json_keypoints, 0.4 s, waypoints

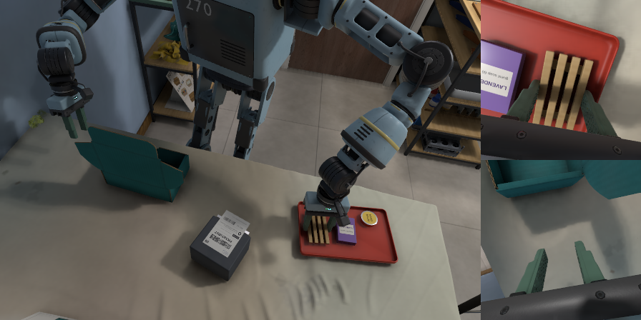R 484 -222 130, 20 19 -96, 94 25 25, 40. L 333 516 25, 15 6 -99, 47 -88 1, 57. Base. Camera 866 504 863, -58 -28 -77, -50 86 7
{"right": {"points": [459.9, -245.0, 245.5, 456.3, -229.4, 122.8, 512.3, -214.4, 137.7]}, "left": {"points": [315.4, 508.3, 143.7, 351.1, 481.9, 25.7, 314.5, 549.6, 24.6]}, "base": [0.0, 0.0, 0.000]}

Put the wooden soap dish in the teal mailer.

{"left": {"points": [315.6, 500.1, 198.6, 349.0, 477.9, 80.7, 317.1, 537.2, 79.6]}, "base": [0.1, 0.0, 0.000]}
